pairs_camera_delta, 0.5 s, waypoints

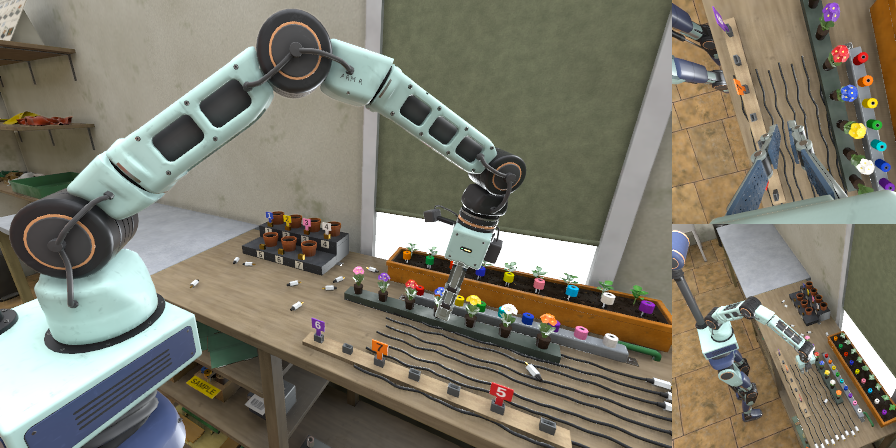R 219 164 631, -14 89 43, 49 -32 81, 16. Base. Camera 516, -1 -94 -35

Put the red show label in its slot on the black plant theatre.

position x=+63 y=+68 z=-106 rotation rx=-1.2 ry=+0.4 rz=-1.1 | base forward=+0 left=+0 turn_left=+0.0
